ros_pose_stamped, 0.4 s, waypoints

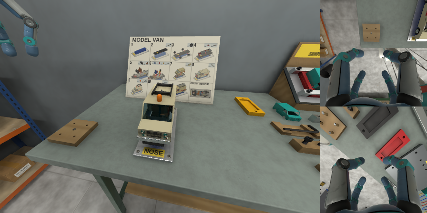R 267 -611 137, 1 1 -100, -13 -99 -1, 56, tips 0 -35 123, 35 0 123, 0 35 123, -35 0 123. L 358 268 236, 1 0 -100, 58 -81 1, 60, tips 0 37 123, 37 0 123, 0 -37 123, -37 0 123. Base. Head 1 32. Camera 165 2 251, 85 1 -53, 1 -100 0
right_pose: {position: {x: 0.2671, y: -0.6113, z: 0.1370}, orientation: {x: -0.998, y: 0.068, z: -0.004, w: 0.006}}
right_gripper: {position: 0.0564}
right_thumb: {thumb_x: 0.0000, thumb_y: -0.0349, thumb_z: 0.1229}
right_index: {index_x: 0.0355, index_y: 0.0000, index_z: 0.1229}
right_middle: {middle_x: 0.0000, middle_y: 0.0349, middle_z: 0.1229}
right_ring: {ring_x: -0.0350, ring_y: 0.0000, ring_z: 0.1229}
left_pose: {position: {x: 0.3576, y: 0.2684, z: 0.2360}, orientation: {x: 0.952, y: 0.307, z: 0.003, w: 0.003}}
left_gripper: {position: 0.0603}
left_thumb: {thumb_x: 0.0000, thumb_y: 0.0369, thumb_z: 0.1229}
left_index: {index_x: 0.0370, index_y: 0.0000, index_z: 0.1234}
left_middle: {middle_x: 0.0000, middle_y: -0.0369, middle_z: 0.1230}
left_ring: {ring_x: -0.0370, ring_y: 0.0000, ring_z: 0.1232}
base: {forward: 0.0000, left: 0.0000, turn_left: 0.000}
head: {pan: 0.015, tilt: 0.557}

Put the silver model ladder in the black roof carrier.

right_pose: {position: {x: 0.2214, y: -0.7146, z: 0.0987}, orientation: {x: -0.952, y: 0.305, z: -0.005, w: 0.004}}
right_gripper: {position: 0.0572}
right_thumb: {thumb_x: 0.0000, thumb_y: -0.0357, thumb_z: 0.1228}
right_index: {index_x: 0.0356, index_y: 0.0000, index_z: 0.1229}
right_middle: {middle_x: 0.0000, middle_y: 0.0357, middle_z: 0.1228}
right_ring: {ring_x: -0.0351, ring_y: 0.0000, ring_z: 0.1228}
left_pose: {position: {x: 0.3529, y: 0.2783, z: 0.2388}, orientation: {x: 0.952, y: 0.307, z: 0.002, w: 0.001}}
left_gripper: {position: 0.0602}
left_index: {index_x: 0.0369, index_y: 0.0000, index_z: 0.1233}
left_middle: {middle_x: 0.0000, middle_y: -0.0368, middle_z: 0.1232}
left_ring: {ring_x: -0.0368, ring_y: 0.0000, ring_z: 0.1240}
base: {forward: -0.0002, left: 0.0000, turn_left: -0.001}
head: {pan: 0.013, tilt: 0.557}
